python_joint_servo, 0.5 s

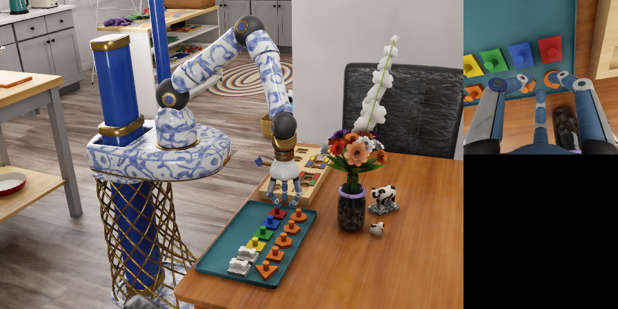R joints -17 48 -39 110 48 40 -101, 482 -99 813, -1 1 -100, 65 76 0, 28, tips 0 -22 147, 20 11 147, -19 11 147. Torso joints 532. Base. Camera 943 -1432 1604, -39 83 -41, 91 40 -6
arm.servo_j([-0.301, 0.832, -0.686, 1.928, 0.831, 0.702, -1.762])
arm.gripper.move(0.028)
arm.move_thumb(0.000, -0.022, 0.147)
arm.move_index(0.020, 0.011, 0.147)
arm.move_middle(-0.019, 0.011, 0.147)
torso.move(0.532)
base.move(0.000, 0.000, 0.000)

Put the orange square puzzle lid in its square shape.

arm.servo_j([0.039, 0.984, -0.688, 1.599, 0.789, 0.861, -1.891])
arm.move_index(0.019, 0.011, 0.147)
